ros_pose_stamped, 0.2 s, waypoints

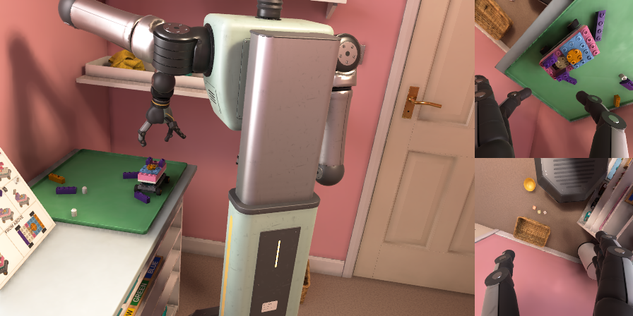R 348 -157 93, 0 0 -100, 0 100 0, 126, tips 0 -75 145, 23 74 147, 0 74 147, -23 74 147. L 408 225 176, 24 6 -97, -33 94 -3, 73, tips 0 46 144, 23 -101 131, 0 -44 146, -23 -102 129. Base. Camera -959 452 716, 85 -34 -39, -33 -94 9
right_pose: {position: {x: 0.3480, y: -0.1572, z: 0.0925}, orientation: {x: 0.000, y: -1.000, z: 0.000, w: 0.001}}
right_gripper: {position: 0.1261}
right_thumb: {thumb_x: 0.0000, thumb_y: -0.0753, thumb_z: 0.1451}
right_index: {index_x: 0.0230, index_y: 0.0736, index_z: 0.1467}
right_middle: {middle_x: 0.0000, middle_y: 0.0736, middle_z: 0.1467}
right_ring: {ring_x: -0.0230, ring_y: 0.0736, ring_z: 0.1467}
left_pose: {position: {x: 0.4075, y: 0.2253, z: 0.1763}, orientation: {x: -0.168, y: 0.978, z: 0.008, w: 0.126}}
left_gripper: {position: 0.0728}
left_thumb: {thumb_x: 0.0000, thumb_y: 0.0462, thumb_z: 0.1444}
left_index: {index_x: 0.0230, index_y: -0.1008, index_z: 0.1308}
left_middle: {middle_x: 0.0000, middle_y: -0.0442, middle_z: 0.1461}
left_ring: {ring_x: -0.0230, ring_y: -0.1022, ring_z: 0.1292}
base: {forward: 0.0000, left: 0.0000, turn_left: 0.000}

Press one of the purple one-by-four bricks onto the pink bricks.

right_pose: {position: {x: 0.3484, y: -0.1576, z: 0.0917}, orientation: {x: 0.000, y: -1.000, z: 0.000, w: 0.000}}
left_pose: {position: {x: 0.4164, y: 0.2386, z: 0.1763}, orientation: {x: 0.107, y: 0.988, z: -0.023, w: 0.106}}
left_gripper: {position: 0.0726}
left_thumb: {thumb_x: 0.0000, thumb_y: 0.0452, thumb_z: 0.1439}
left_index: {index_x: 0.0230, index_y: -0.1032, index_z: 0.1285}
left_middle: {middle_x: 0.0000, middle_y: -0.0444, middle_z: 0.1467}
left_ring: {ring_x: -0.0230, ring_y: -0.1024, ring_z: 0.1290}
base: {forward: 0.0001, left: 0.0000, turn_left: 0.000}
